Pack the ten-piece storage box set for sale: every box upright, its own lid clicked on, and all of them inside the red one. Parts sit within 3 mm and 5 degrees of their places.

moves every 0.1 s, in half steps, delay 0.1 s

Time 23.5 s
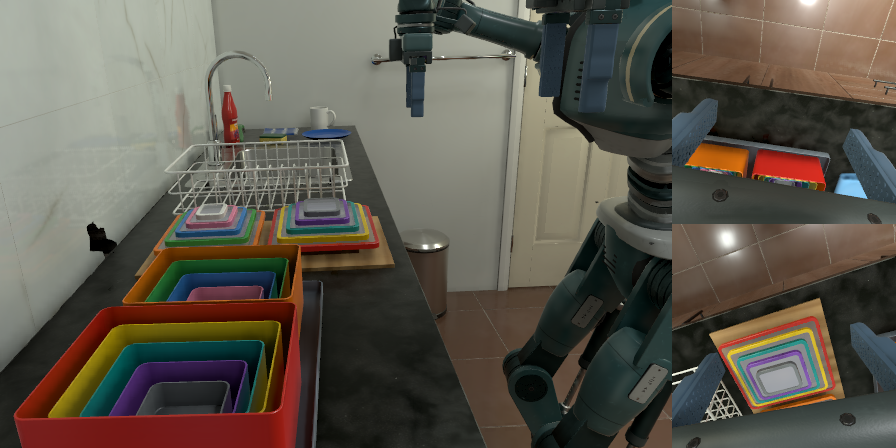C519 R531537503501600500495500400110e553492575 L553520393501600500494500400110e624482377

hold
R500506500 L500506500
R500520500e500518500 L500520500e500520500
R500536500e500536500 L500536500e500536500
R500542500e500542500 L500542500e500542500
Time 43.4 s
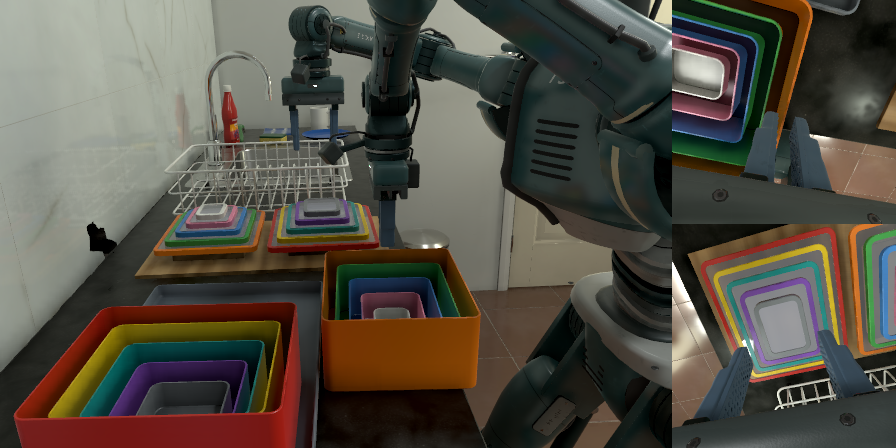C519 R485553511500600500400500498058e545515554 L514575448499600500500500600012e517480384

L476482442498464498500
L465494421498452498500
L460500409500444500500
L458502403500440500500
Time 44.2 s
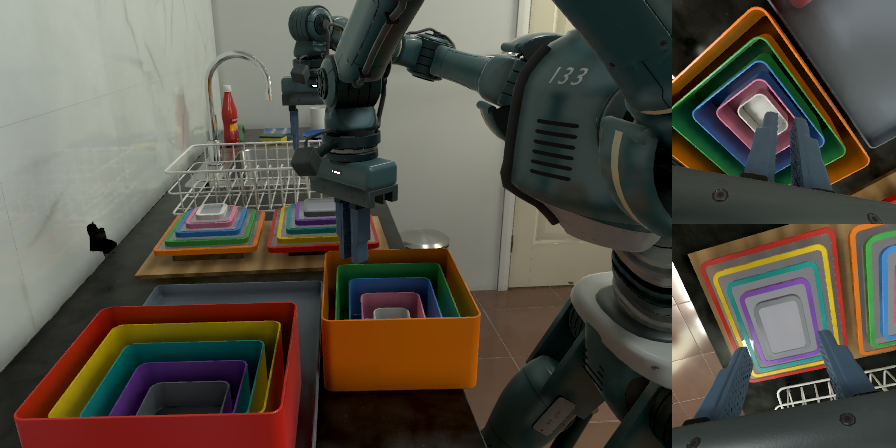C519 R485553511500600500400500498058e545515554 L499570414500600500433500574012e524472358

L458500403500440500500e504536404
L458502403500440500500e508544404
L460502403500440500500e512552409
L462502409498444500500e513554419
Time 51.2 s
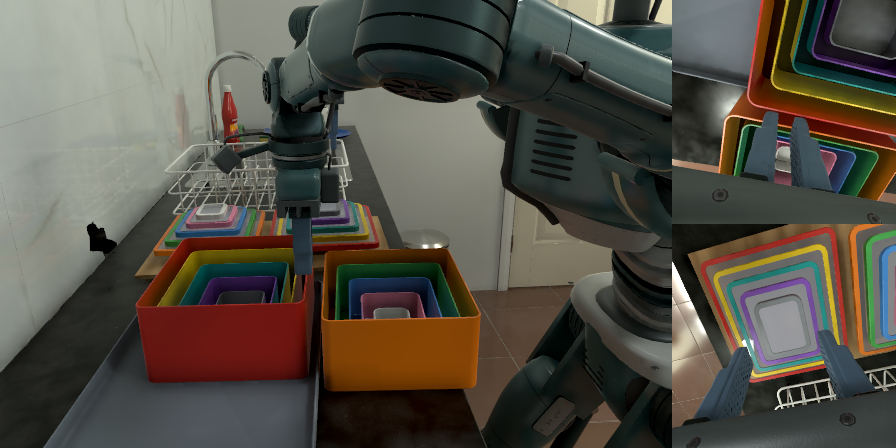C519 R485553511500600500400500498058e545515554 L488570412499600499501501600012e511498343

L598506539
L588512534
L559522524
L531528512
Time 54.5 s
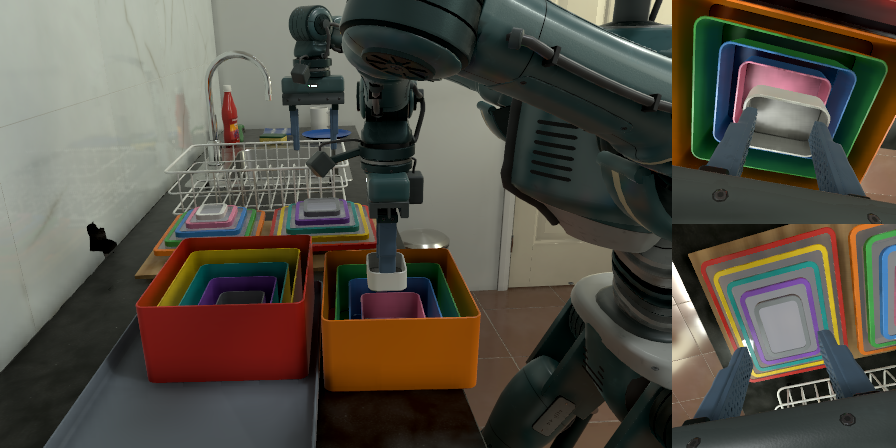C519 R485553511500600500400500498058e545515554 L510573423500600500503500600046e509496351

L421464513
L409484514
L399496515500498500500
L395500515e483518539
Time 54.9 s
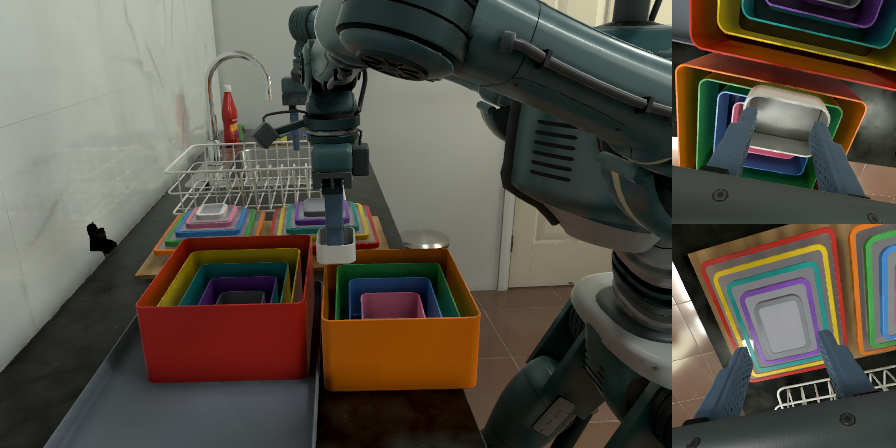C519 R485553511500600500400500498058e545515554 L492566425500600500503500600046e509496352

L395502515e485518545
L397502515500498502500
L403504516
L425510513
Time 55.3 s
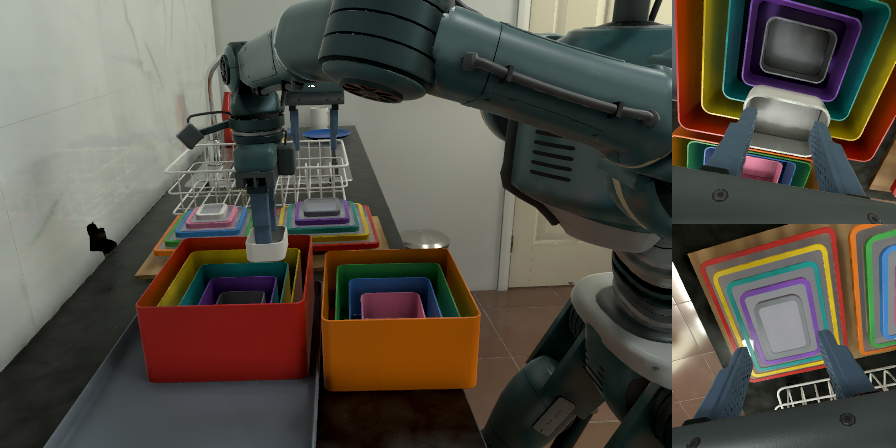C519 R485553511500600500400500498058e545515554 L469566429501600500501500600046e505501362

L451516509
L474512502
hold
hold
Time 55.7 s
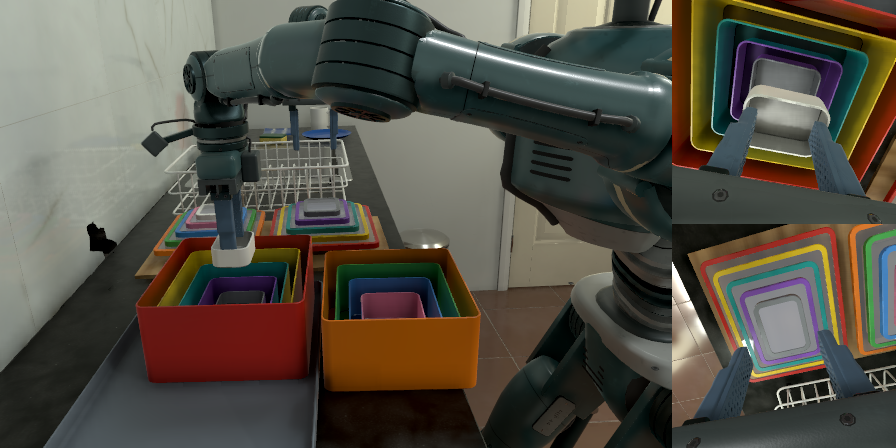C519 R485553511500600500400500498058e545515554 L460568430500600500501500600046e503506369

hold
L500518502500498500500
L498538500
L498554500
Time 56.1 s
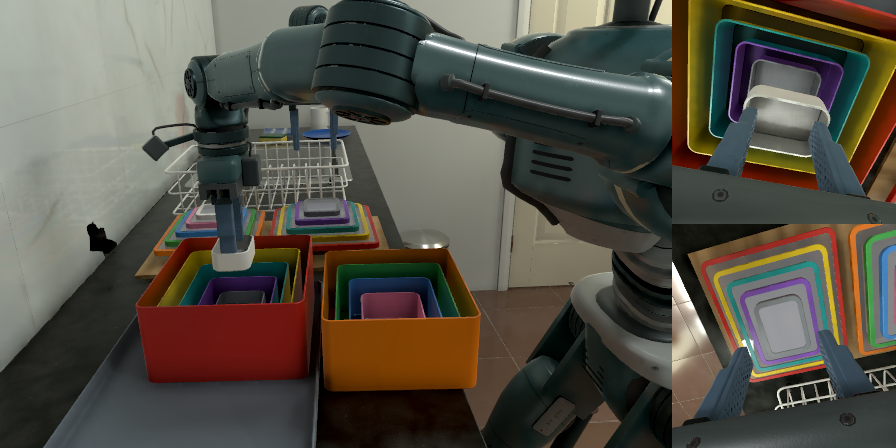C519 R485553511500600500400500498058e545515554 L460571430500600500500500600046e503507369

L500560500
L502560500
L500560500
L500556502
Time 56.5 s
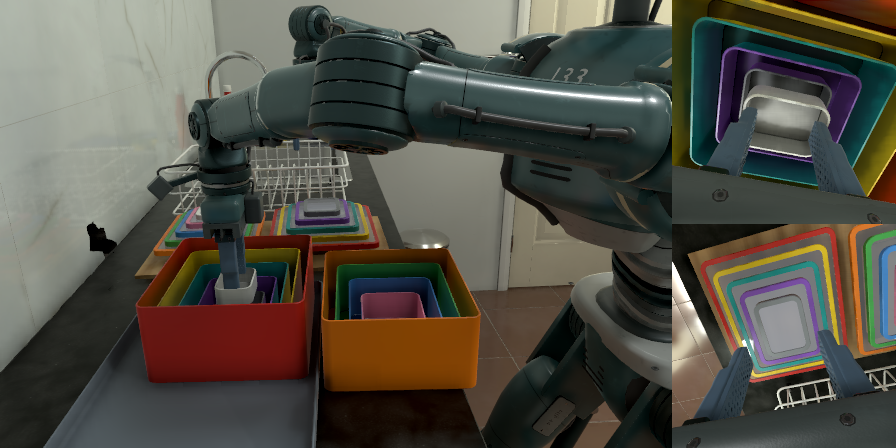C519 R485553511500600500400500498058e545515554 L459584430500600500500500600046e502513369

L500550500
L500536500
L500522500
L500510500
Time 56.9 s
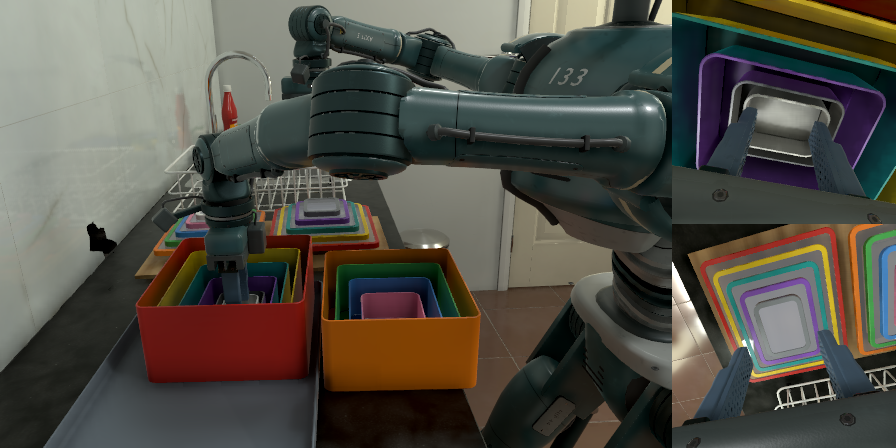C519 R485553511500600500400500498058e545515554 L460593430500600500501500600046e501519370

hold
hold
L498502500500500500493
hold
L500500500
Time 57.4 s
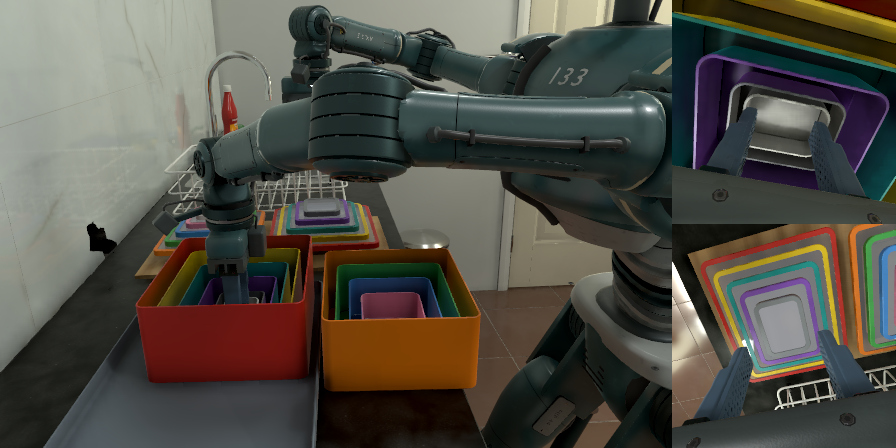C519 R485553511500600500400500498058e545515554 L459594430500600500500500600043e501519371

hold
L500494500
L502488500
L502486500498500500500
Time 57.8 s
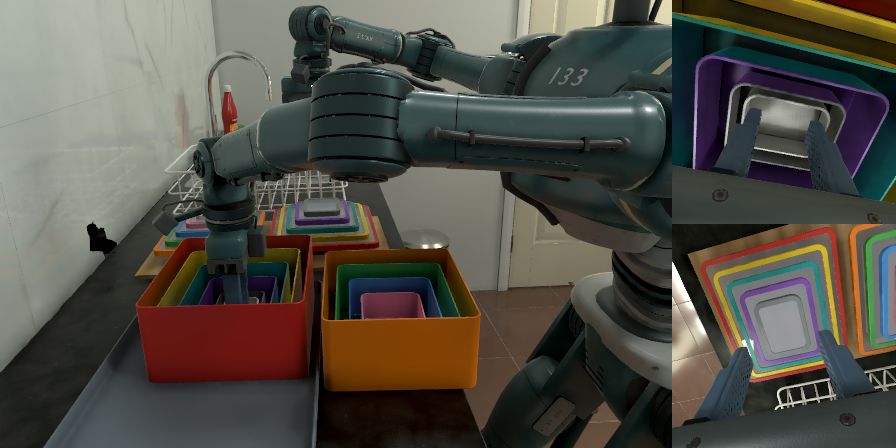C519 R485553511500600500400500498058e545515554 L459594430500600500500500600039e501519371

hold
hold
hold
L500500500500502500528
hold
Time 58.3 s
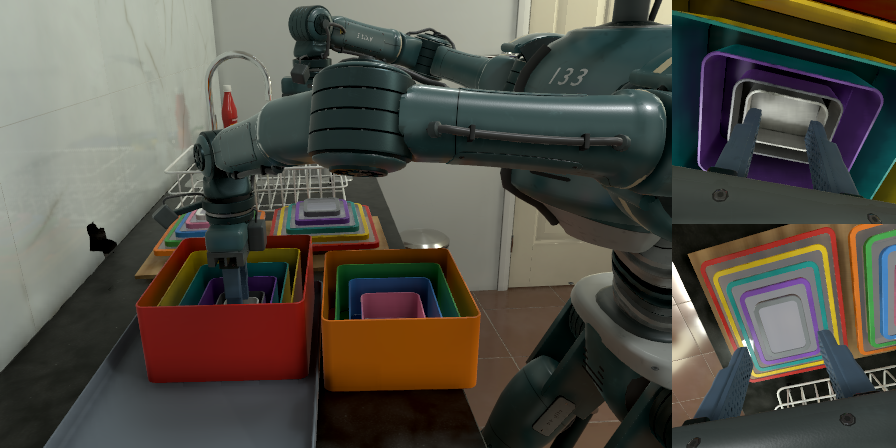C519 R485553511500600500400500498058e545515554 L460592430500600499500501600039e501518371

hold
hold
hold
hold
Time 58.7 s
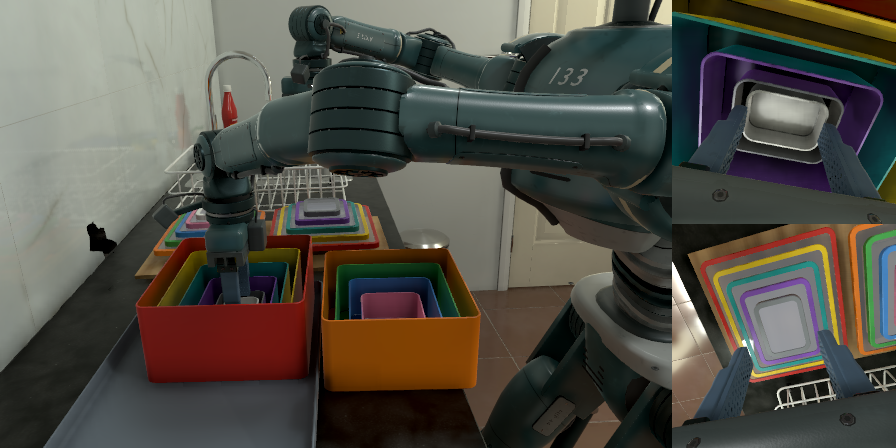C519 R485553511500600500400500498058e545515554 L460592430500600499501501600064e501518371

L500488500
L500468500
L502442500
L504418498
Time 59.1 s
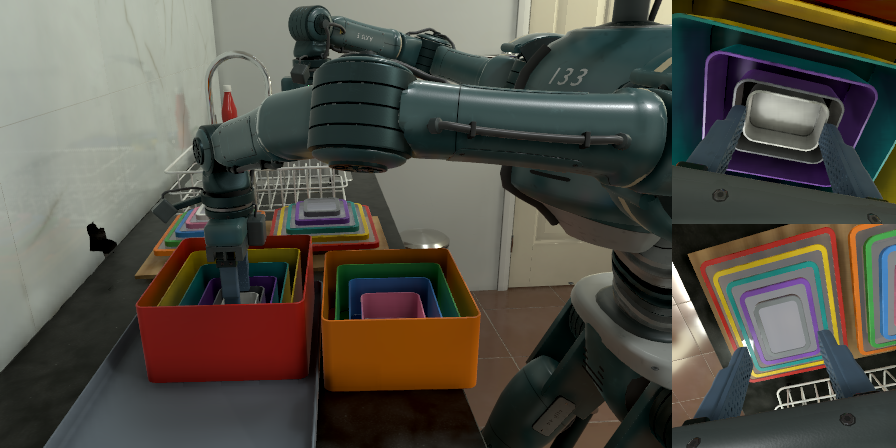C519 R485553511500600500400500498058e545515554 L460589430500600499501501600064e501516370

L512412497
L524418498
L540434495
L557452490e514456465
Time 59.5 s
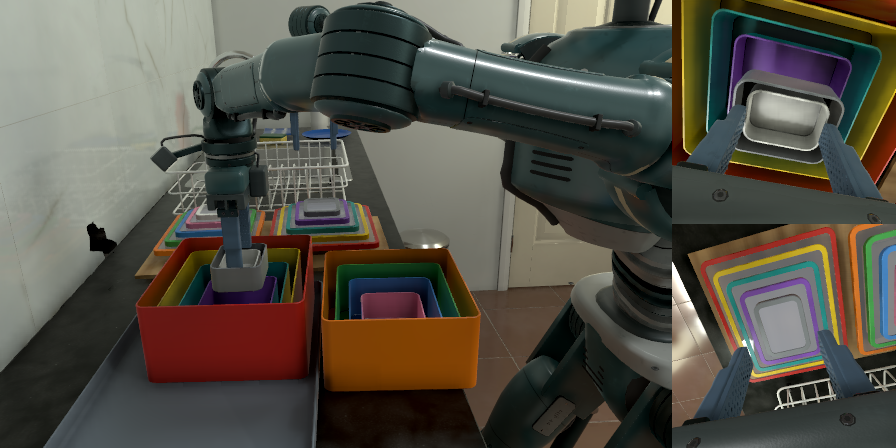C519 R485553511500600500400500498058e545515554 L463571430500600499501501600064e503507367

L573470487e517460459
L585486486e517468455
L593494486500502498500
L595498486
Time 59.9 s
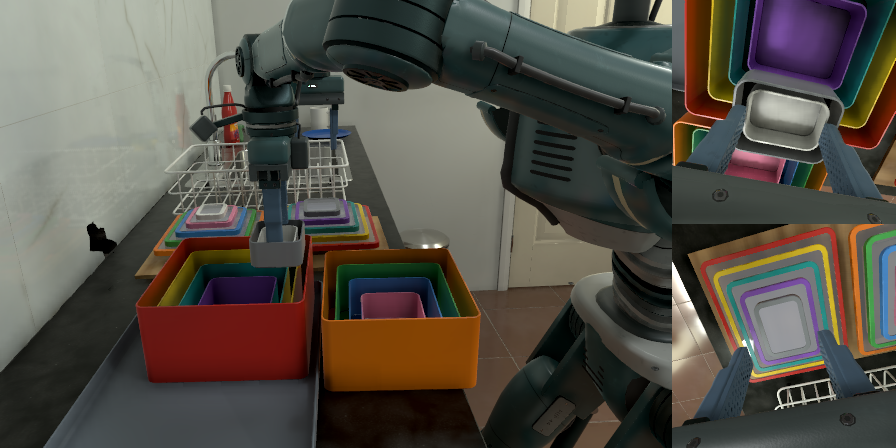C519 R485553511500600500400500498058e545515554 L478564427499600499501501600064e507498359

L595500486
L597500484
L589504486500502500500
L579512487
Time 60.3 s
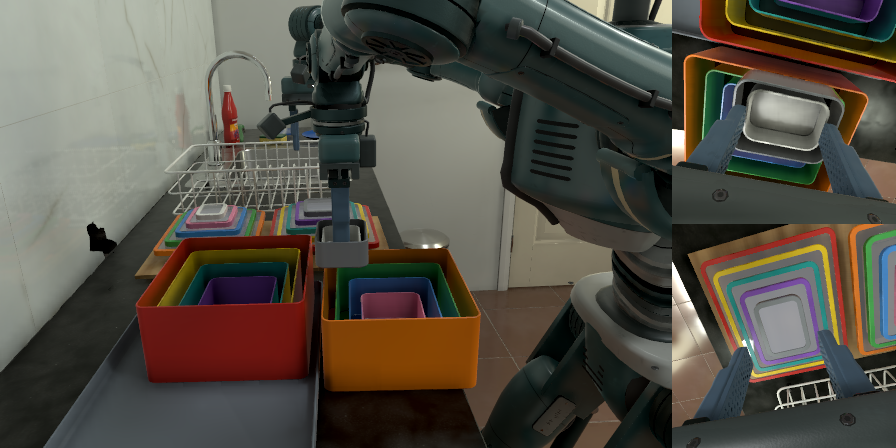C519 R485553511500600500400500498058e545515554 L502563423500600499502501600064e511492350

L561520492
L534526494500500498500
L516524497
hold
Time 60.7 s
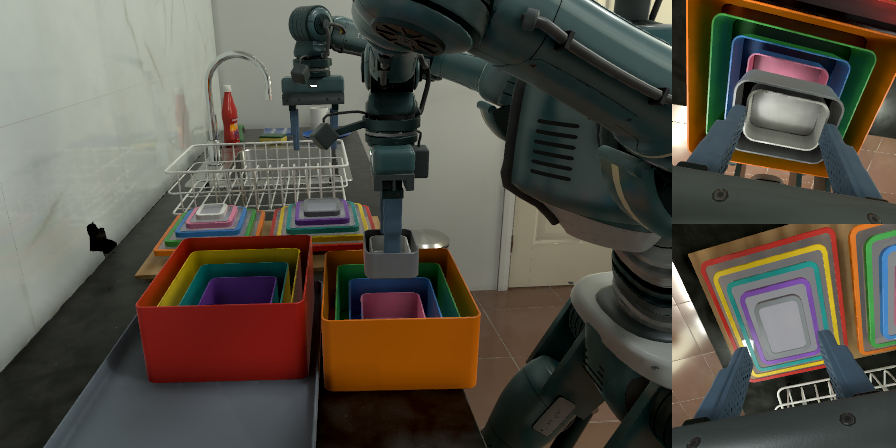C519 R485553511500600500400500498058e545515554 L513567422500600500503500600064e511492349

hold
hold
hold
L498524502e496504506
L498550502
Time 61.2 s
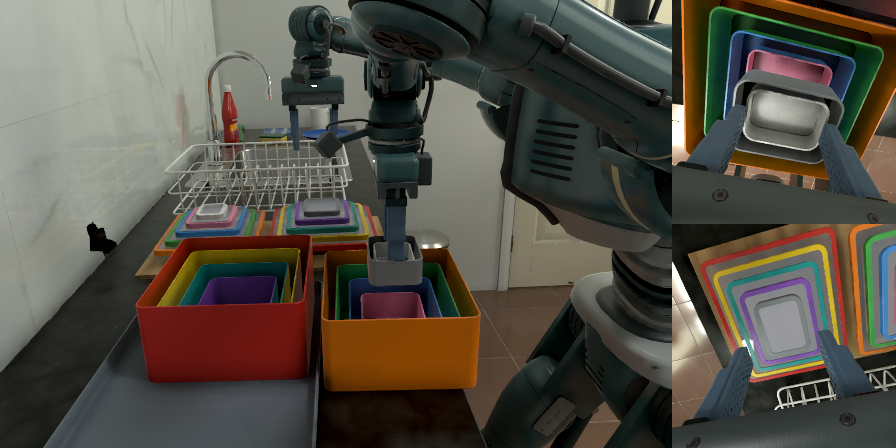C519 R485553511500600500400500498058e545515554 L514569422500600500503500600064e511493349

L500566500
L500572500
L500570500
L500566500
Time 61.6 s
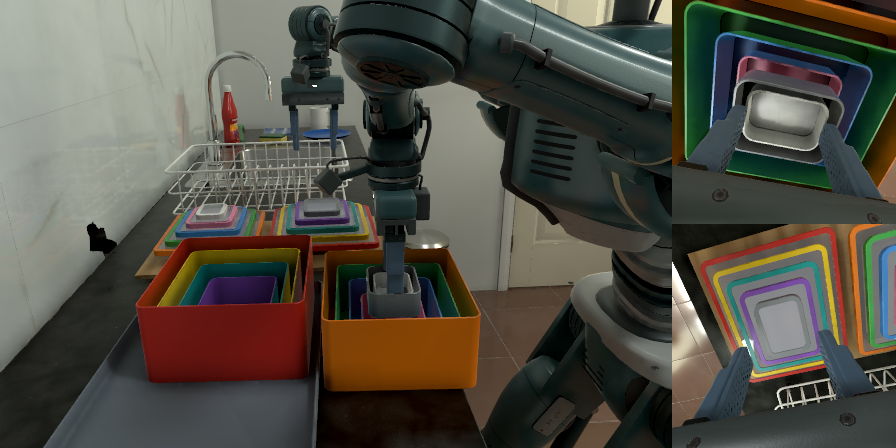C519 R485553511500600500400500498058e545515554 L513582422500600500503500600064e508498352

L500548500
L500528500
L500512500
L500504500
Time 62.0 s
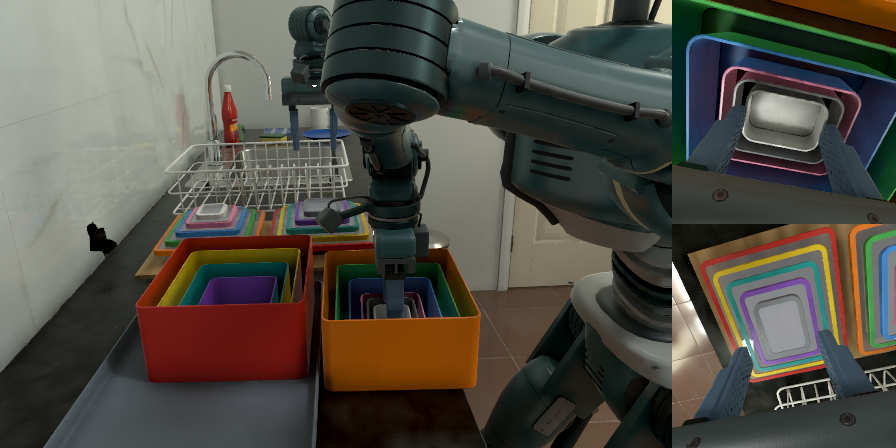C519 R485553511500600500400500498058e545515554 L513593422500600500503500600064e505504355

hold
hold
L500502500500500500493
hold
hold
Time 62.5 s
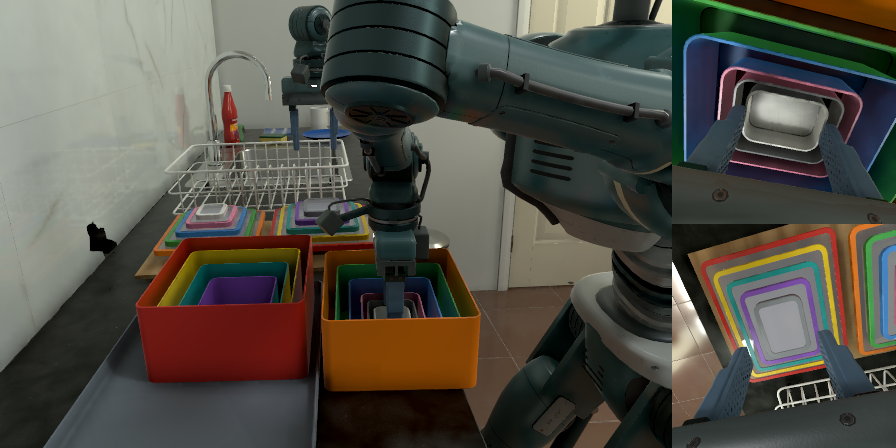C519 R485553511500600500400500498058e545515554 L513593422500600499503501600061e505505355

hold
L500496500
L500490500
L500488500
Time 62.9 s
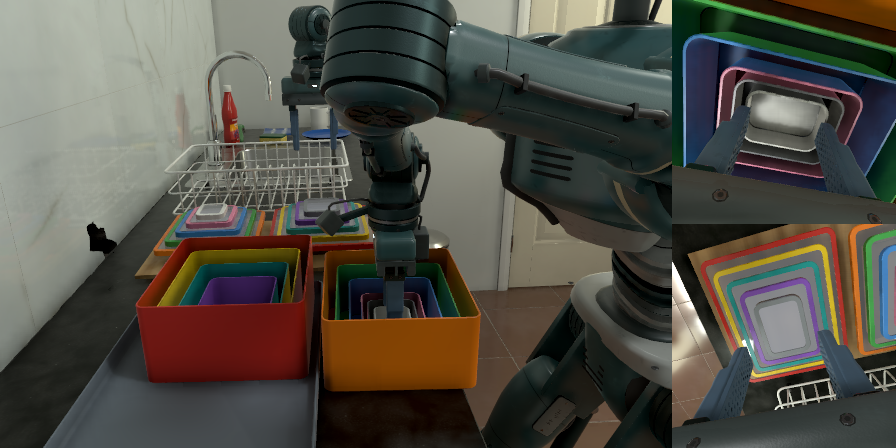C519 R485553511500600500400500498058e545515554 L513593422500600499503501600057e505505355

hold
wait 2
L500500500500500500528
hold
hold
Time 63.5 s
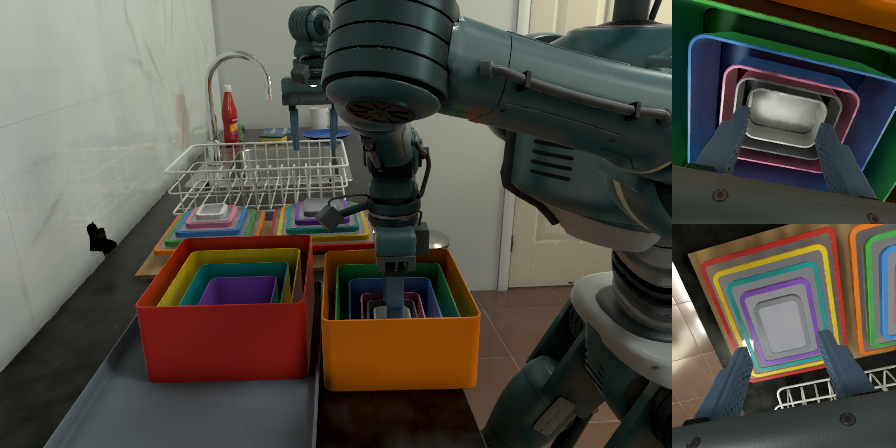C519 R485553511500600500400500498058e545515554 L513592422500600499503501600059e505504355

hold
hold
hold
L500486500
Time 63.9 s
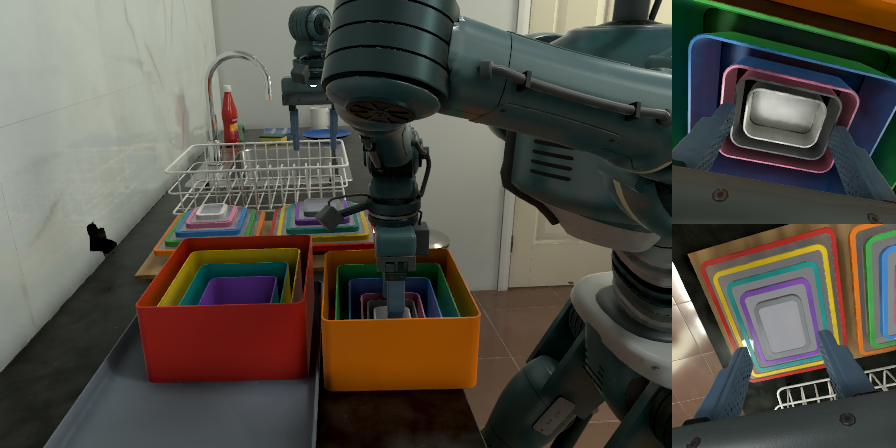C519 R485553511500600500400500498058e545515554 L513592422500600499503501600082e505504355

L500460500
L500432500
L498408500e523450480
L488404501e525450482
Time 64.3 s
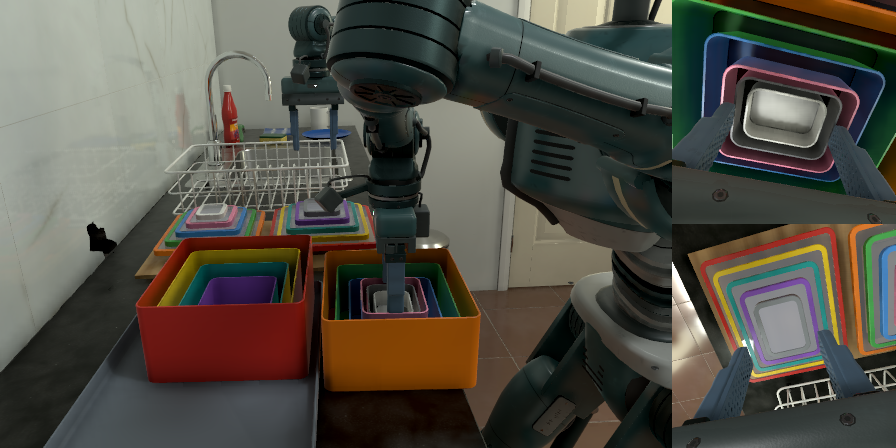C519 R485553511500600500400500498058e545515554 L513583422500600500503500600082e507500353

L470414504
L449434507
L431454511
L415474514502498498500
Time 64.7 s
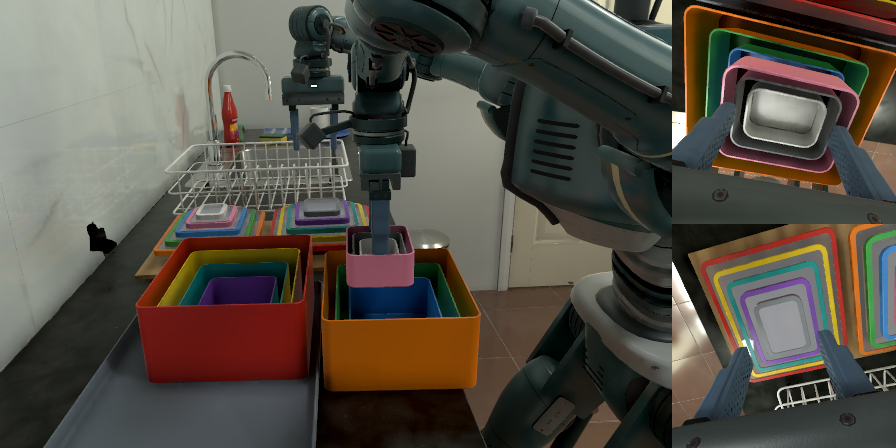C519 R485553511500600500400500498058e545515554 L507565423500600499503501600082e511492350

L403490516
L397498515
L395500515500498502500
L395502517
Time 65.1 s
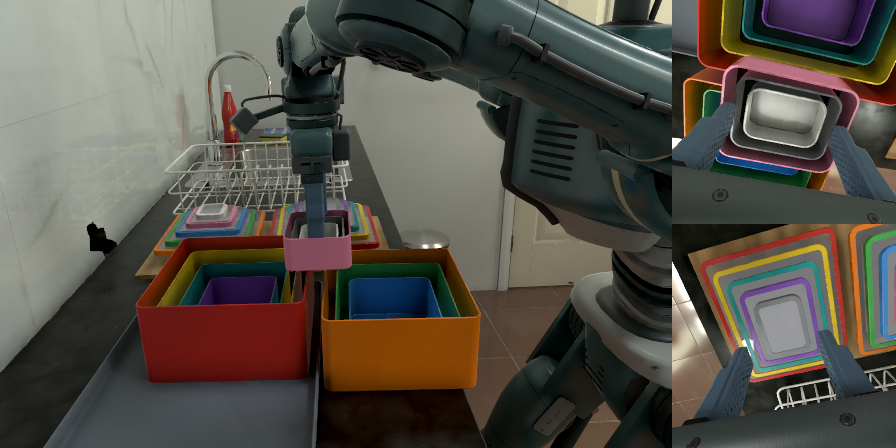C519 R485553511500600500400500498058e545515554 L486561426501600500502500600082e508496355

L397504517
L413508514
L437514510
L462514505500498502500
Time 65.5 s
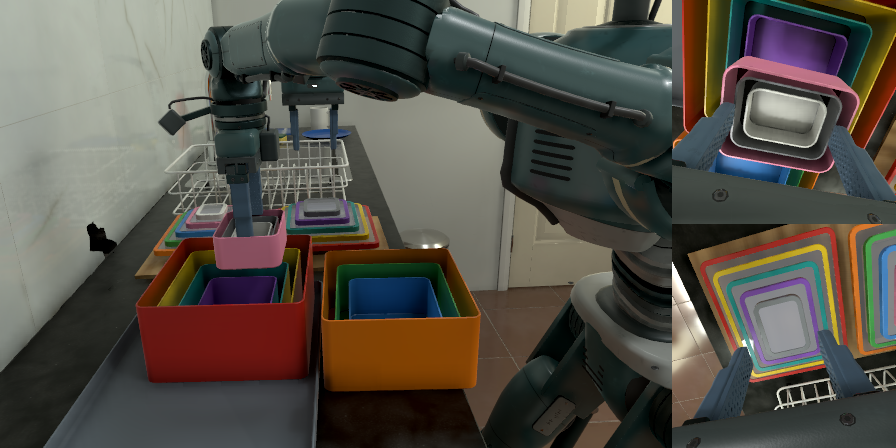C519 R485553511500600500400500498058e545515554 L465562429501600500501500600082e505502366

hold
hold
L500500500
hold
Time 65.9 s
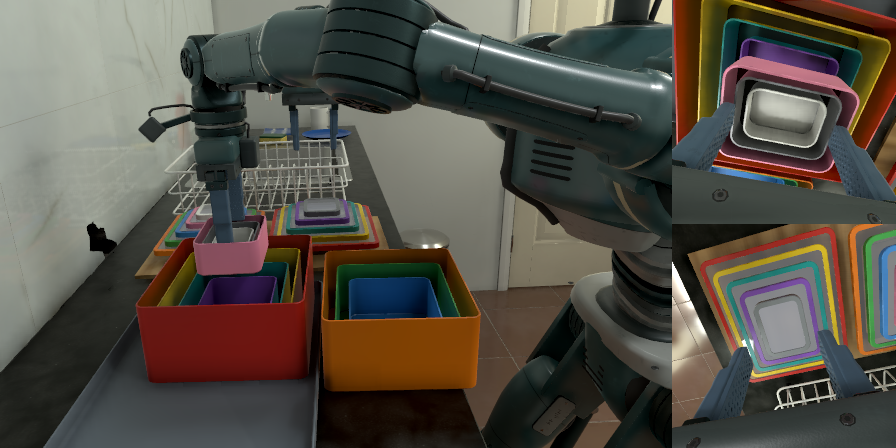C519 R485553511500600500400500498058e545515554 L460563430501600500501500600082e504504369

L500510500
L500528500
L498544500
L498556500
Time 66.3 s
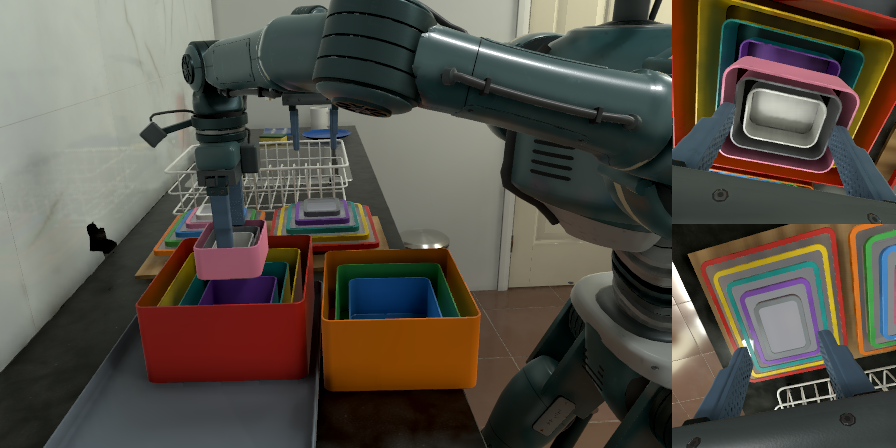C519 R485553511500600500400500498058e545515554 L460566430500600500501500600082e503505369

L500562502
L500564500
L500558500
L500554500
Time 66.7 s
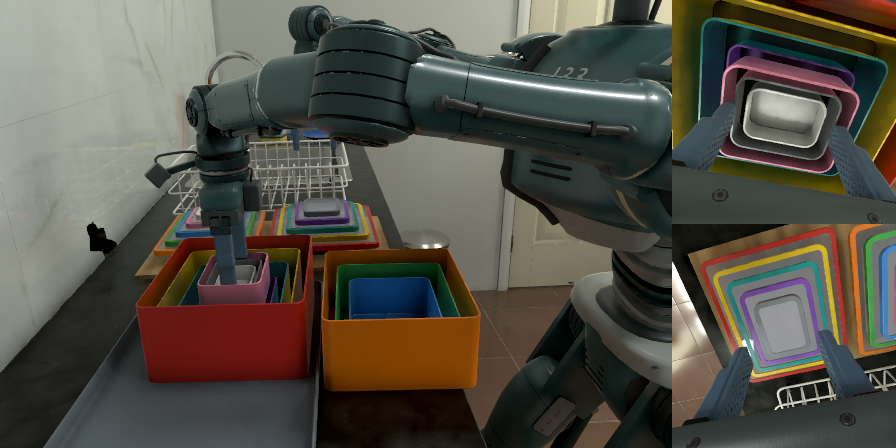C519 R485553511500600500400500498058e545515554 L459580430501600500500500600082e502512369

L500544500
L500530500
L500516500
hold
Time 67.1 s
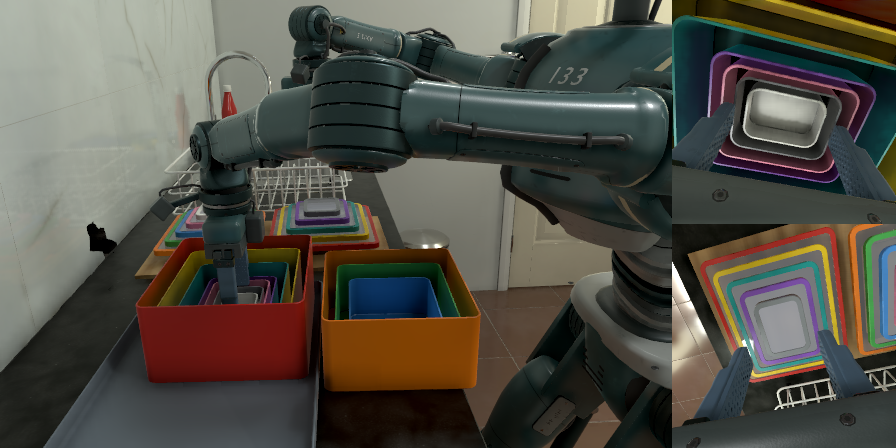C519 R485553511500600500400500498058e545515554 L459589430501600500501500600082e501517370

hold
hold
L500502500500500500493
hold
hold
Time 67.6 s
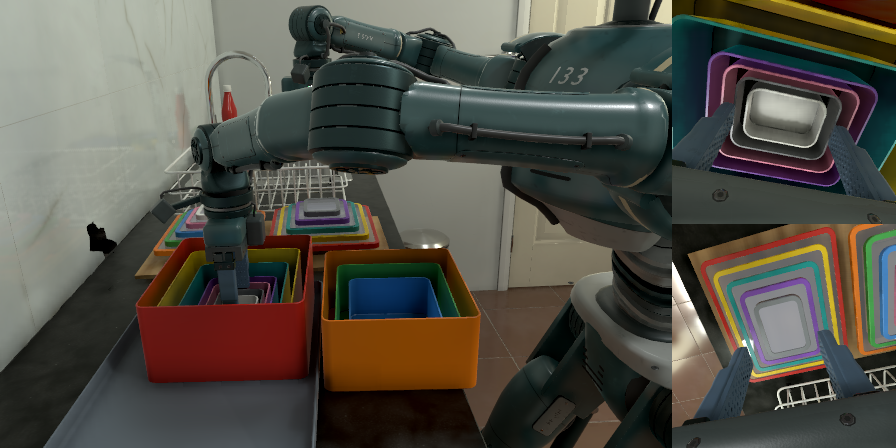C519 R485553511500600500400500498058e545515554 L459590430500600500501500600079e501517370

hold
L502496500
L502490500
L502490500
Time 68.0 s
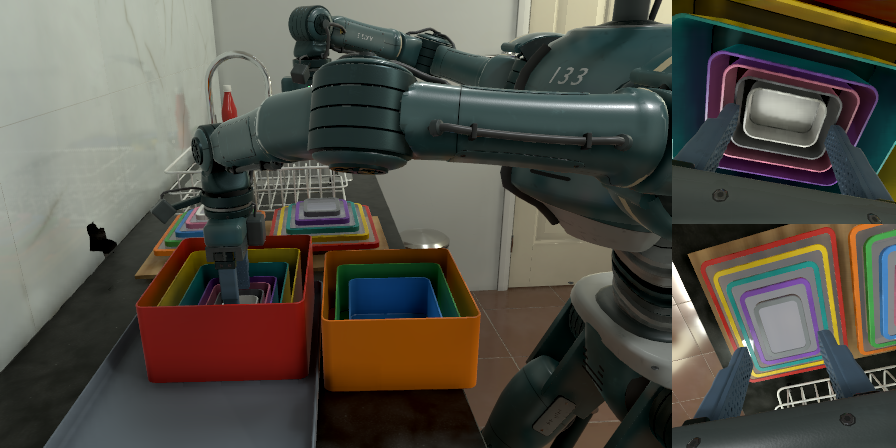C519 R485553511500600500400500498058e545515554 L460590430500600500501500600075e501517370

hold
L500498500
Le500492506
hold
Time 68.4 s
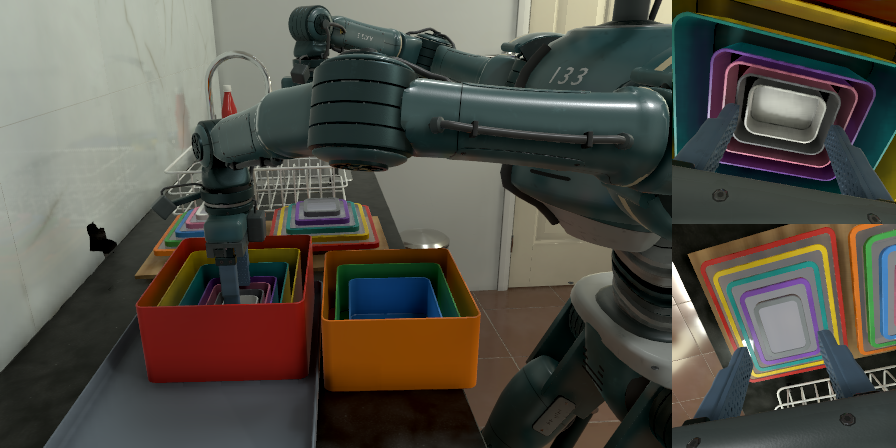C519 R485553511500600500400500498058e545515554 L460589430500600500501500600075e501517370

hold
hold
L500500500500500500528
hold
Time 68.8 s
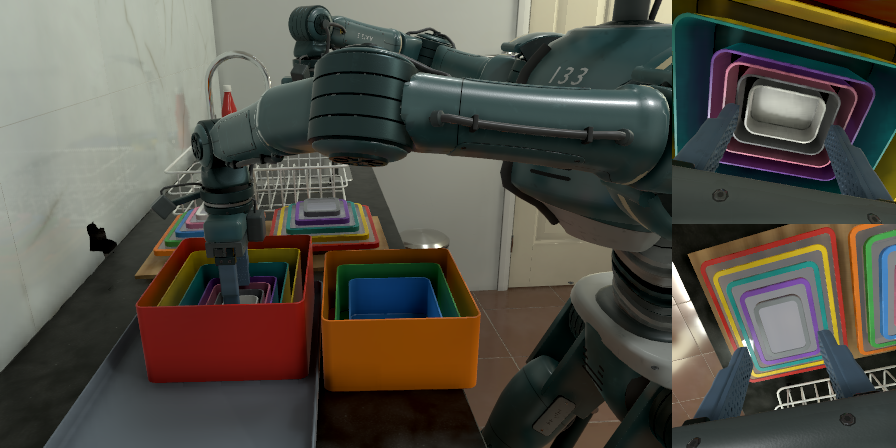C519 R485553511500600500400500498058e545515554 L460588430500600500501500600080e501515370

hold
hold
hold
hold
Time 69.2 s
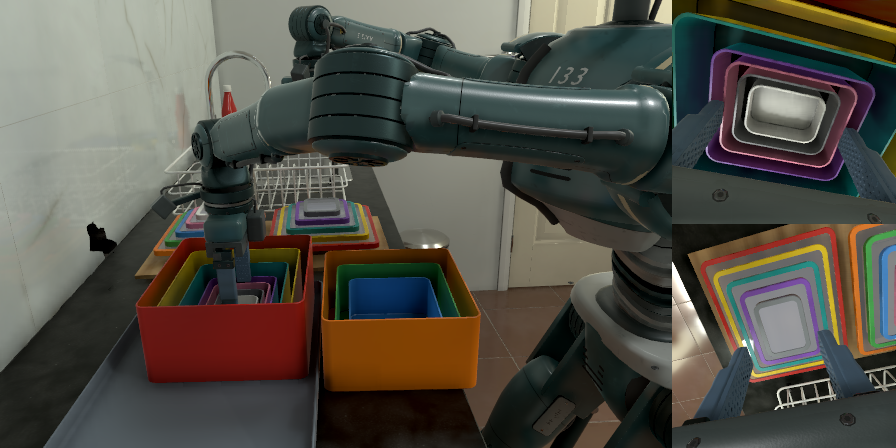C519 R485553511500600500400500498058e545515554 L460588430500600500501500600100e501515370

L500488500
L500466500
L500440500
L502418500
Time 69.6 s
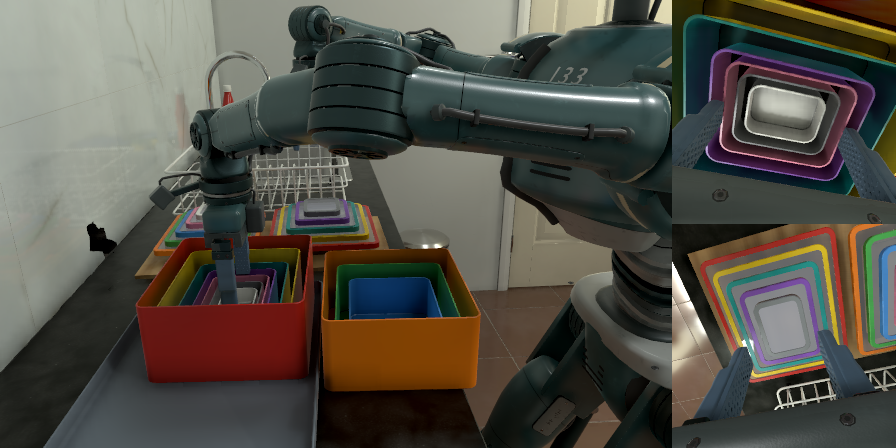C519 R485553511500600500400500498058e545515554 L460584430500600500500500600100e502514370

L510410499
L524416498
L540430495
L557450492500502498500
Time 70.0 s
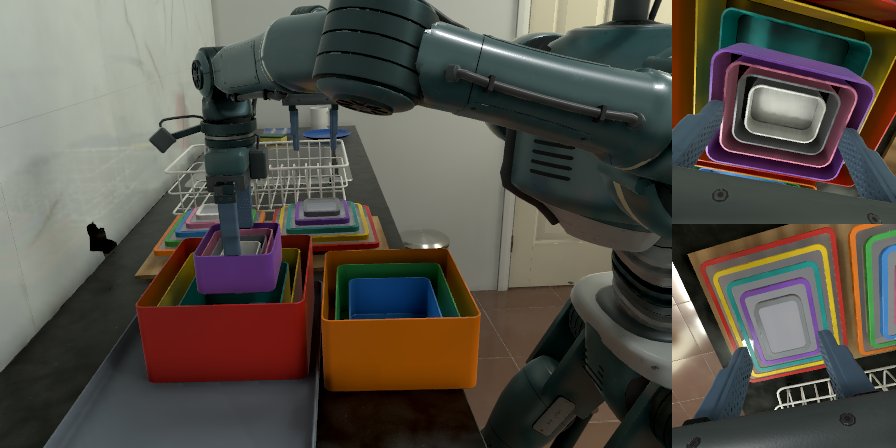C519 R485553511500600500400500498058e545515554 L463565430500600500500500600100e504504367

L571468489
L585482486
L593492486
L595498486500502500500
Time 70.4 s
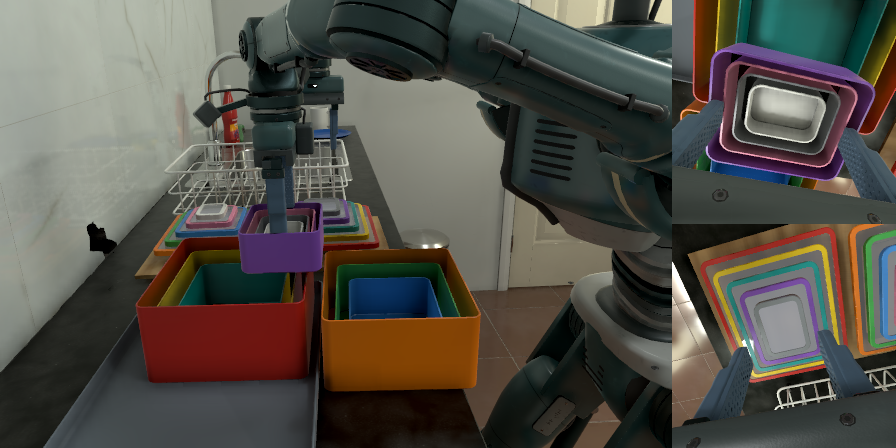C519 R485553511500600500400500498058e545515554 L480559427500600500501500600100e507497358

L595500486
L597500486e520474473
L593504486e519474479
L583510488
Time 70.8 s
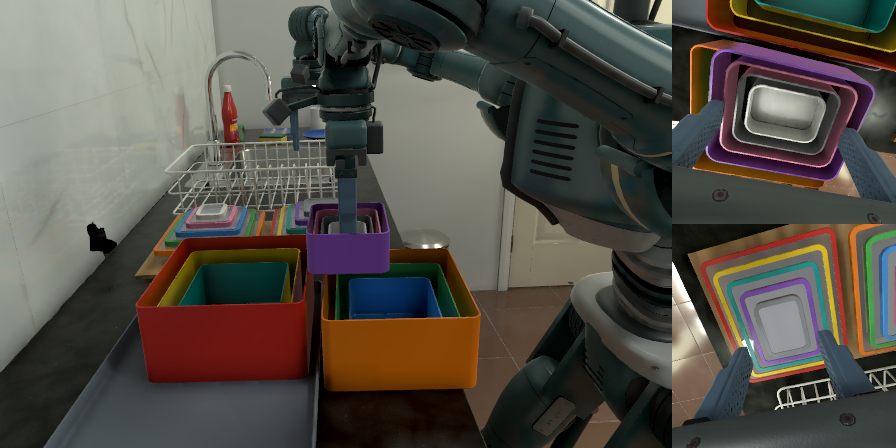C519 R485553511500600500400500498058e545515554 L504559423500600500502500600100e512490350

L563520490
L536528494
L516524497
L504510500500502500500
